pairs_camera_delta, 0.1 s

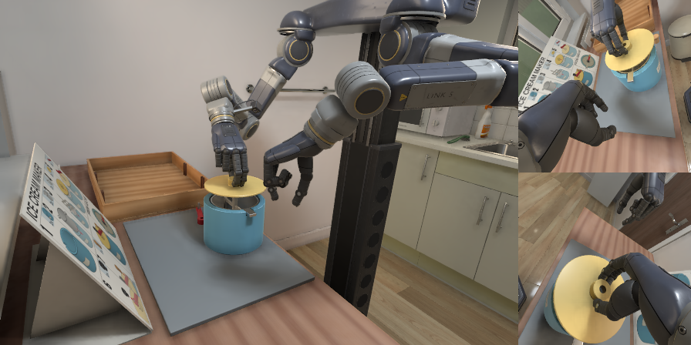R -61 15 789, -3 95 30, 37 29 -88, 31, tips 15 24 124, 24 70 125, 7 69 125, -10 43 56, -22 42 51. L 51 46 599, -5 95 31, 88 19 -44, 16, tips 15 -25 125, 15 -69 126, 6 -43 74, -10 -40 66, -21 -39 59. Base. Camera 445, 5 -95 -31

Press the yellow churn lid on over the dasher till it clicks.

R: position x=-1 y=+11 z=+4 rotation rx=+0.0 ry=+0.0 rz=+0.0 grip=-15 thumb thumb_x=+2 thumb_y=+19 thumb_z=-5 index index_x=-1 index_y=-10 index_z=-2 middle middle_x=-1 middle_y=-9 middle_z=-4 ring ring_x=+0 ring_y=+0 ring_z=+0 little little_x=+0 little_y=+0 little_z=+0 | L: position x=+0 y=+0 z=+0 grip=-1 thumb thumb_x=+0 thumb_y=+1 thumb_z=+0 index index_x=+0 index_y=+0 index_z=+0 middle middle_x=+0 middle_y=+0 middle_z=+0 ring ring_x=+0 ring_y=+0 ring_z=+0 little little_x=+0 little_y=+0 little_z=+0 | base forward=+0 left=+0 turn_left=+0.0
